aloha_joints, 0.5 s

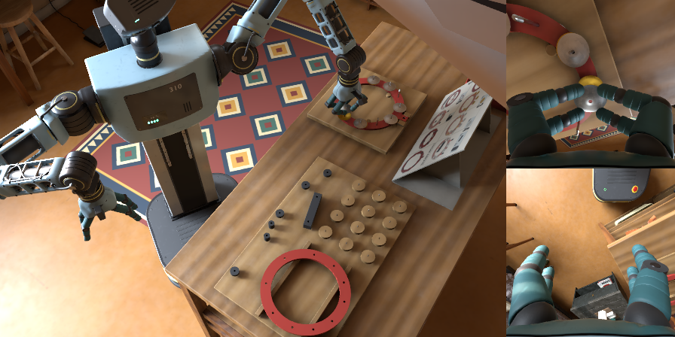R joints 89 72 -69 133 102 -104 -28, 356 -240 215, 0 0 -100, 0 100 0, 112, tips 19 -66 131, 19 66 131, -19 66 131, -19 -66 131. L joints 34 136 -83 121 112 -41 73, 174 551 58, 1 0 -100, 8 -100 0, 14, tips 18 15 109, 19 -15 109, -19 -16 109, -19 15 109. Torso joints 641. Base. Camera 1077 -71 1248, -56 17 -81, 39 92 -7
[0.596, 2.373, -1.455, 2.117, 1.948, -0.717, 1.269, 0.12, 0.018, 0.015, 0.109, 0.019, -0.015, 0.109, -0.019, -0.016, 0.109, -0.019, 0.015, 0.109, 1.546, 1.250, -1.209, 2.315, 1.788, -1.818, -0.482, 1.00, 0.019, -0.066, 0.131, 0.019, 0.066, 0.131, -0.019, 0.066, 0.131, -0.019, -0.066, 0.131, 0.641, 0.000, 0.000, 0.000]

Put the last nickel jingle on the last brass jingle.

[0.561, 2.297, -1.492, 2.092, 1.895, -0.639, 1.314, 0.00, 0.019, 0.013, 0.108, 0.019, -0.012, 0.107, -0.019, -0.013, 0.107, -0.019, 0.012, 0.107, 1.546, 1.250, -1.209, 2.315, 1.788, -1.818, -0.482, 1.00, 0.019, -0.066, 0.131, 0.019, 0.066, 0.131, -0.019, 0.066, 0.131, -0.019, -0.066, 0.131, 0.641, 0.000, 0.000, 0.000]
